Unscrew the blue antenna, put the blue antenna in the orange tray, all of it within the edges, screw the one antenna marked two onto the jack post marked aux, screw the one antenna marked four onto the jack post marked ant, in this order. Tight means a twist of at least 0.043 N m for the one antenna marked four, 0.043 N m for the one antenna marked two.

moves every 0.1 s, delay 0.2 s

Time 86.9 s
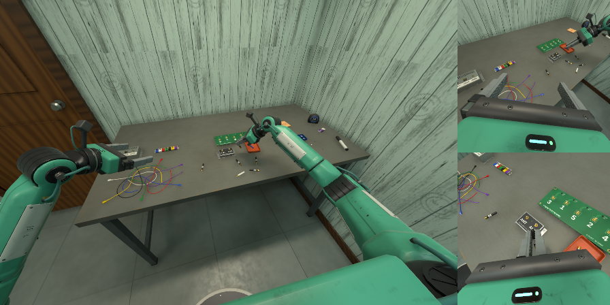C541 R509625415429565527536500593007e597610322 L420588352537550578588508453110e362620248

R491497505505492517500
R492498504505492516500
R492498504505493516500
R491499504504493517500
R491501503503492517500
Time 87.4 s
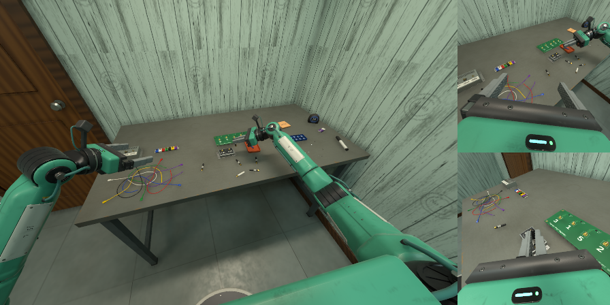C541 R505624418411540521523500597007e591616321 L420588352537550578588508453110e362620248

R492502503502493515500
R494502502502494512500
R495502501501496509500
R496502500501497506500
R497503500501499503500
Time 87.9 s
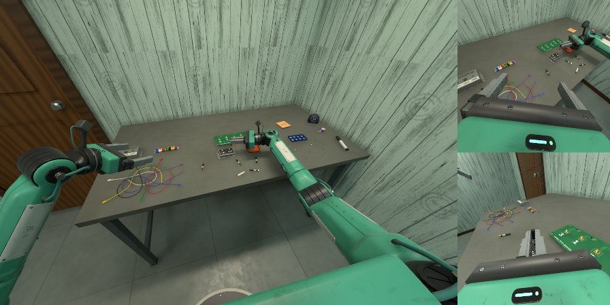C541 R501626420401513510510500599007e578619323 L420588352537550578588508453110e363620247

R498504500500500501500
R499503500
R499501499
hold
hold
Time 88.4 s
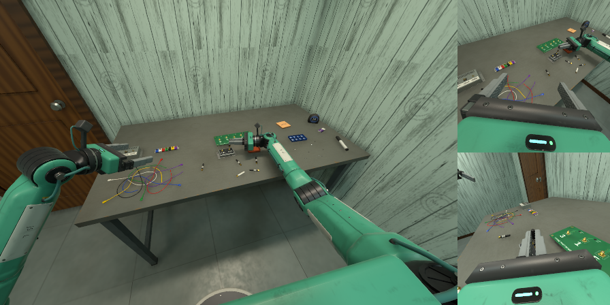C541 R500628420401509508509500600007e573618324 L420588352537550578588508453110e363620247

R501499499
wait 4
R500501499
R500504498501500500500
R499504498
R500503499
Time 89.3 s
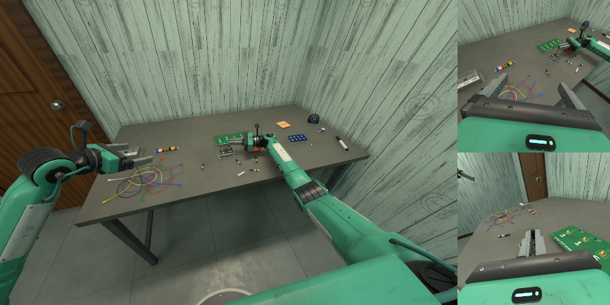C541 R499629420401509509509500600007e573618324 L420588352537550578588508453110e363620248

R500502499
R500502499
R500501499
R501500499
R501500499
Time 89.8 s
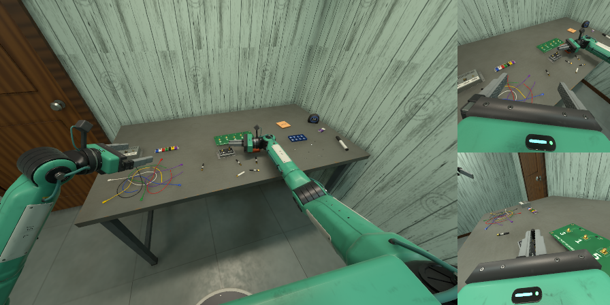C541 R499631420401509509509500600007e572619324 L420588352537550578588508453110e363620247

R501501499
R500500499500503500500
R501500499500505500500
R501500499500504500500
hold
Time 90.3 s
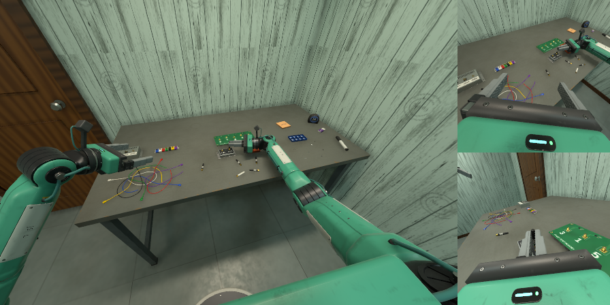C541 R499631420401509512512499599007e573621323 L420588352537550578588508453110e363620248

hold
R501500499500500500511
hold
hold
hold
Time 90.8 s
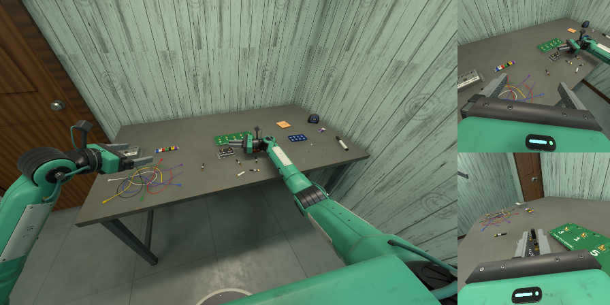C541 R499631420401509514514500599018e574621322 L420588352537550578588508453110e363620248

R500498498500500499500
R500499499500500495500
R501499499499500491500
R501499499498500486500e507491506
R501499499498500483500
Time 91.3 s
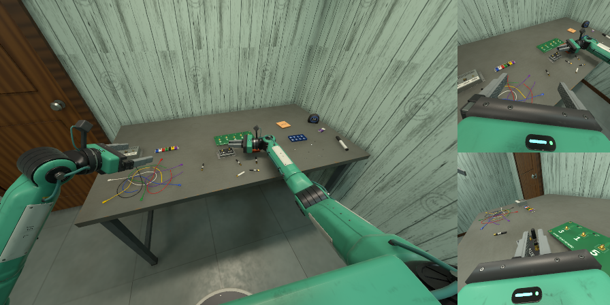C541 R499631420402514514514499599018e575621322 L420588352537550578588508453110e363620248

R501498499498500481500
R501498499497500481500
R501499499497500481500
R501499499497500481500
R501499499498500481500
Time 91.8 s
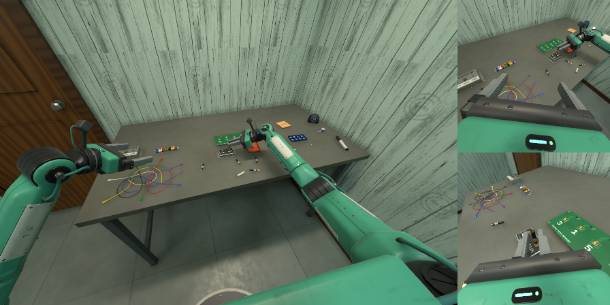C541 R499632420413549512513500599018e581612327 L420588352537550578588508453110e362620248

R501499499498500481500
R501498499497500481500
R501498499497500481500
R501498499497500482500
R501499498497500482500
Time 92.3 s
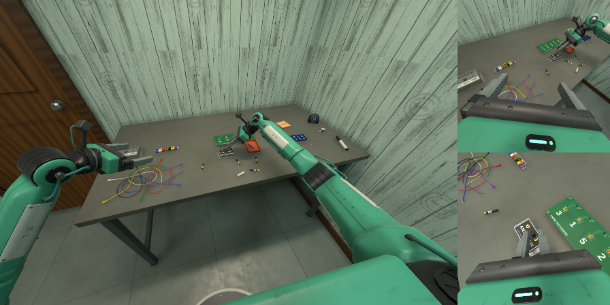C541 R500632420436576509514500599018e579600334 L420588352537550578588508453110e363620248

R501498498498500481500
R501498499498500481500
R501498499497500481500
R500499498497500481500
R501499498498500481500
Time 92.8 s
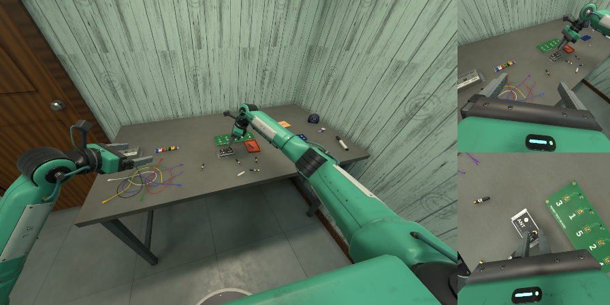C541 R500631420466594504514500599018e570589340 L420588352537550578588508453110e363620248

R501499499498500481500
R501498499498500484500
R501498498498497487500
R502499498499482492500
R501499499500467497500
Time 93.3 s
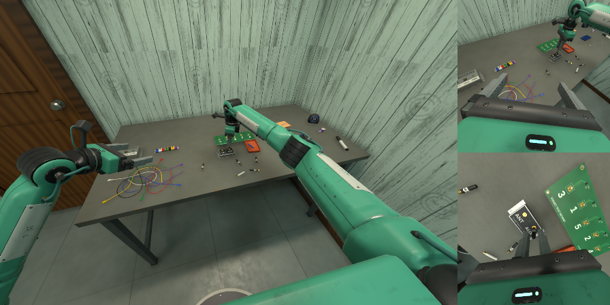C541 R500631420497600500512500599018e555580342 L420588352537550578588508453110e363620247

R502499499501460500500
R501499498500458501500
R501499498500458500500e494499500
R500499499500461500500
R500499499500476500500
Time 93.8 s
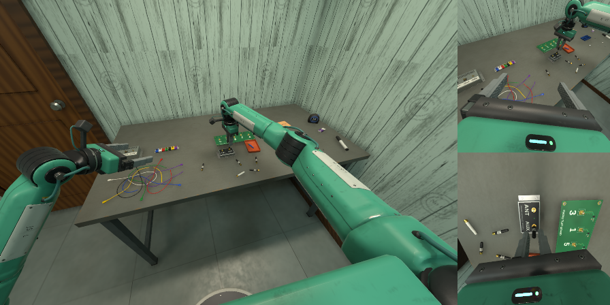C541 R500631420500600499451501587018e553578343 L420588352537550578588508453110e363620247

R501498499500491500500
hold
hold
hold
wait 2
R502499498
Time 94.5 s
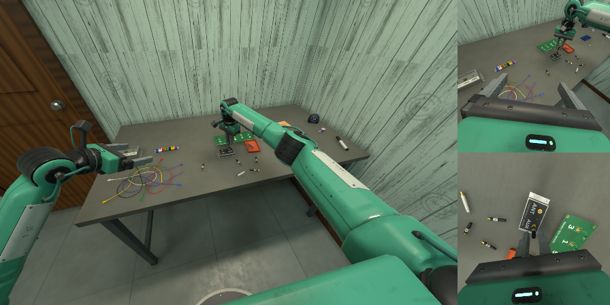C541 R500631420500600499427501569018e553577343 L420588352537550578588508453110e363620247

hold
R502500498
hold
hold
R501499499501500501496
R501500499
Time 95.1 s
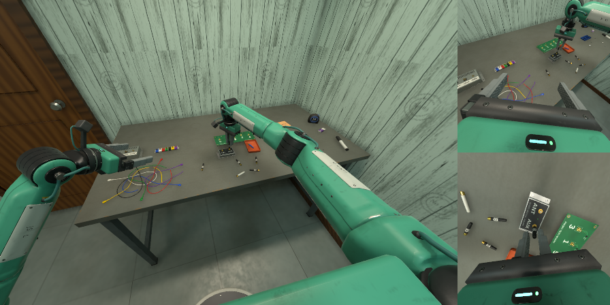C541 R501632420500600499427501569018e553578343 L420588352537550578588508453110e363620247

hold
hold
R501500499500500500492
hold
hold
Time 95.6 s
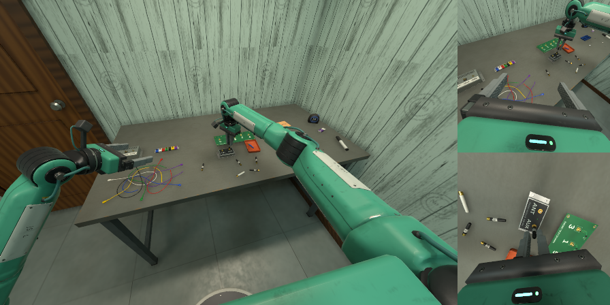C541 R501632420499600500427500569014e554578343 L420588352537550578588508453110e363620247

hold
R501500498500504500500
R501500498500522500500
R501500498500541500500
R502500498500550500500
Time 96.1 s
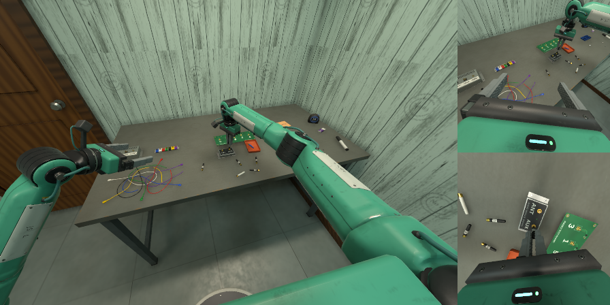C541 R500632420499600500437499578007e554578343 L420588352537550578588508453110e363620247

R502500498500552500500
R501500498500553500500e492506499
R501500498500553500500
R501500498500552500500
R502500498499551500500
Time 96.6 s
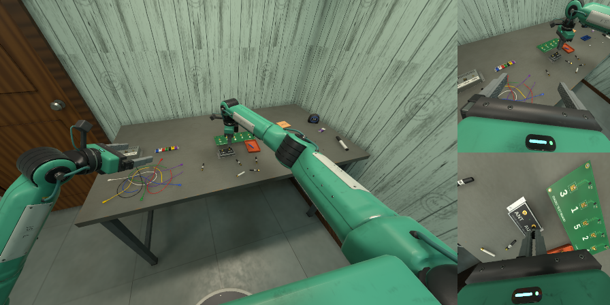C541 R501632420500600501519499598007e554580342 L420588352537550578588508453110e363620247

R502500498499551500500
R502500499500552499500
R502500499500552499500
R502500499500552500500
R502500499500552500500
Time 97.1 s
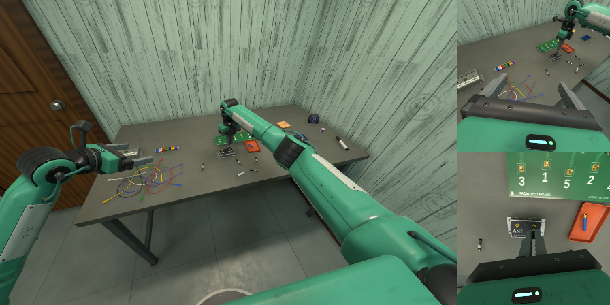C541 R500632420501600500592499540007e552581342 L420588352537550578588508453110e363620248

R502500498500552500500e493505499
R502500498500552499500
R502500498500552499500
R502500498500552500500
R502501498500552500500
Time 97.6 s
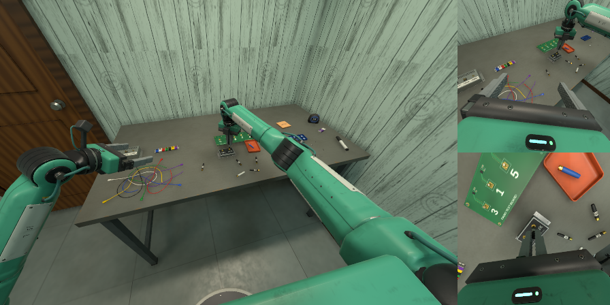C541 R500632420500600500584500446007e551583341 L420588352537550578588508453110e363620247

R502501498499551500500
R503501498499551500500
R503501498499552499500e491504497
R503501498499552499500
R502501498499552500500
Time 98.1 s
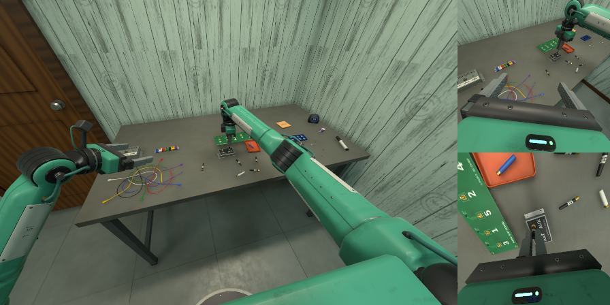C541 R500632420500600500493500400007e549585341 L420588352537550578588508453110e363620247

R502501498500548500500
R502501498500530499500
R502501497499511500500
hold
hold
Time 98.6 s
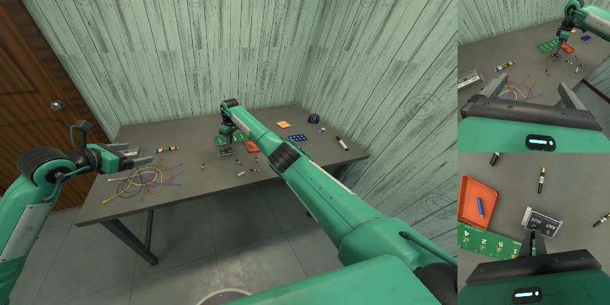C541 R500632420500600500433500425007e548587340 L420588352537550578588508453110e363620248

R501499498500500500500
hold
hold
hold
R501499498500500500500
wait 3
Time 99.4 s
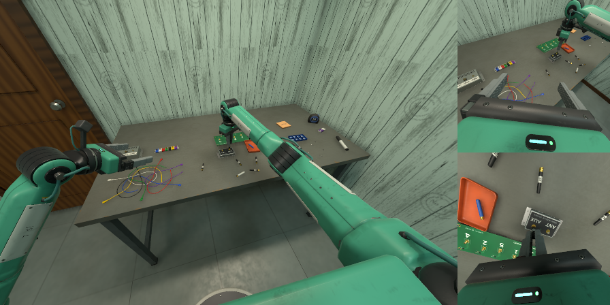C541 R500632420499600501432500427007e548587340 L420588352537550578588508453110e363620247

R501499498500499500507
hold
hold
R501499499499485500500
R502500498499462500500
R502499498500448500500
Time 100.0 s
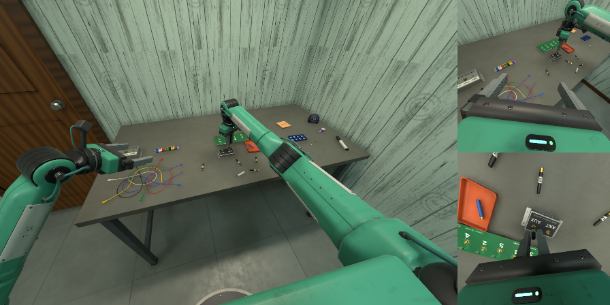C541 R500632420499600500435500424014e548587340 L420588352537550578588508453110e363620247

R502499499501445500500
R501499499500445500500
R501499499500445500500
R501498499500445501500
R502499499500445501500
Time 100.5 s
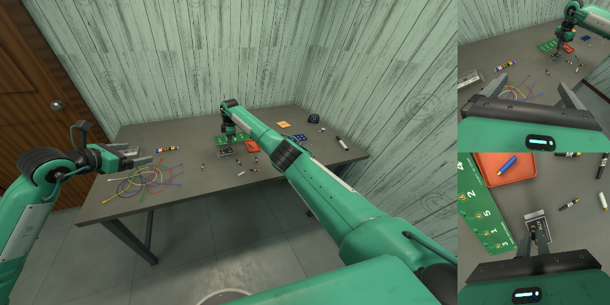C541 R500632420501600499535499406014e550584341 L420588352537550578588508453110e363620247

R502499499500444500500
R501499498500444500500e496498500
R500498498500445501500
R500499499500445501500
R501498500501445501500
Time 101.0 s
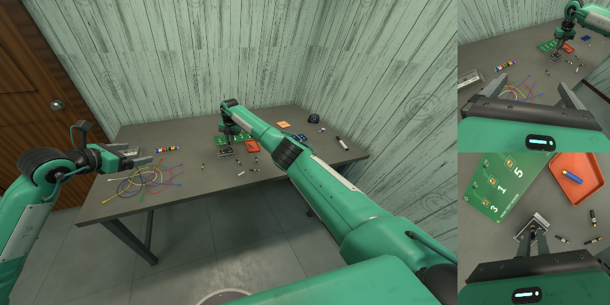C541 R501632420501600499596499473014e551582342 L420588352537550578588508453110e363620247

R501499499501445500500
R502499498500444500500
R502499499500445500500
R501499499500445501500
R501499499500445501500
